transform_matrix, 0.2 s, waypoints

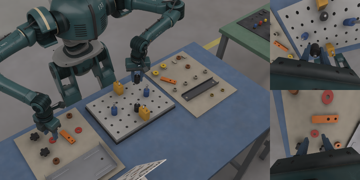R 381 -403 904, 0 0 -100, 94 34 0, 45. L 407 62 994, -1 0 -100, -51 -86 0, 29. Base. Camera 1176 -602 1971, -53 45 -72, 63 78 3
right matrix: -0.344 0.939 0.001 0.381 0.939 0.344 -0.003 -0.403 -0.003 0.000 -1.000 0.904; gripper: 0.045
left matrix: 0.863 -0.506 -0.006 0.407 -0.506 -0.863 -0.002 0.062 -0.004 0.005 -1.000 0.994; gripper: 0.029
base: 0.000 0.000 0.000

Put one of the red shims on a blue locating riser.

right matrix: -0.344 0.939 0.002 0.381 0.939 0.344 -0.002 -0.401 -0.003 0.001 -1.000 0.903
left matrix: 0.864 -0.504 -0.012 0.391 -0.504 -0.864 -0.008 0.000 -0.006 0.013 -1.000 0.928; gripper: 0.000
